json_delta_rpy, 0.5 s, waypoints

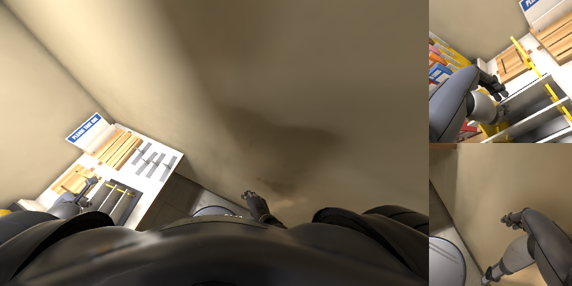R 174 -142 899, -6 11 -99, 100 8 -5, 96, tips 15 -12 123, 21 106 124, 4 106 125, -13 107 122, -28 104 102. L 203 505 978, 5 9 -100, -38 -92 -10, 9, tips 15 -35 124, 24 -59 126, 6 -59 125, -10 -42 56, -22 -41 51. Base. Camera 117 -1 1585, 50 -1 -87, -2 -100 0

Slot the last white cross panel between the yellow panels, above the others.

{"right": {"position": {"x": 0.0, "y": -0.2, "z": 0.0}, "index": {"index_x": 0.0, "index_y": -0.1, "index_z": 0.0}, "ring": {"ring_x": 0.0, "ring_y": -0.1, "ring_z": 0.0}}, "left": {"position": {"x": 92.7, "y": 38.1, "z": 81.6}, "rotation": {"roll": 0.5, "pitch": -0.2, "yaw": -1.0}, "grip": 0.15, "thumb": {"thumb_x": 0.1, "thumb_y": 2.8, "thumb_z": 0.0}, "index": {"index_x": 0.0, "index_y": -2.1, "index_z": -0.2}, "middle": {"middle_x": 0.0, "middle_y": -3.0, "middle_z": 0.0}, "ring": {"ring_x": 0.1, "ring_y": 1.0, "ring_z": 7.5}, "little": {"little_x": 0.6, "little_y": 2.2, "little_z": 6.3}}}
